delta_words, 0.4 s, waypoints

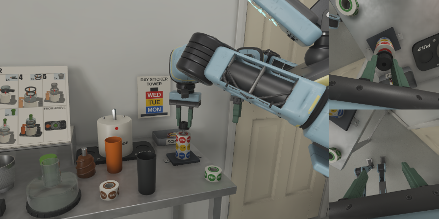R 289 266 893, 0 100 -1, 40 0 92, 76. L 78 284 856, -1 100 0, -94 -1 34, 31. Base. Camera 434, 0 26 97, 100 -1 0

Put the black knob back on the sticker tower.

R right 0 L left 2 down 4 near 1 close 12
